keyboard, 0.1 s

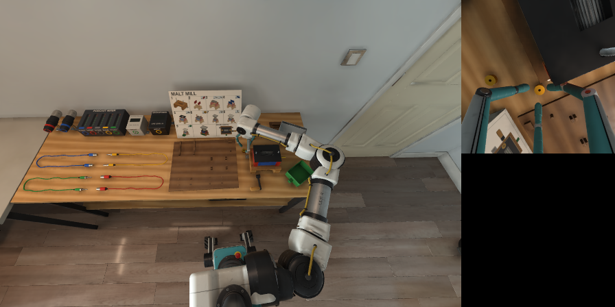R 89 921 534, 0 100 0, -80 -1 -60, 40, tips 0 -26 199, 23 13 200, -23 13 199. Base. Camera 978, 0 88 47, 100 0 0

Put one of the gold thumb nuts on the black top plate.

> a3 f11 s1
